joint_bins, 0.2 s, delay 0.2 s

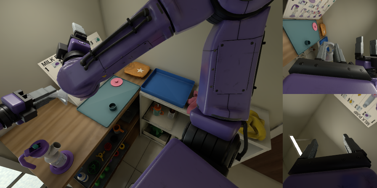R joints 162 24 36 128 18 95 -138, 554 -199 1194, 92 -38 1, 23 54 -81, 84. L joints 60 33 127 103 77 49 38, 554 -53 1050, 30 -91 -28, -23 -36 91, 25. Torso joints 689. Base. Camera 104 -55 1402, 45 -47 -75, -72 -69 0

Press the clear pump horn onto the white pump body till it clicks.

115 107 88 122 44 154 150 254 129 129 127 128 131 127 128 53 128 128 128 128
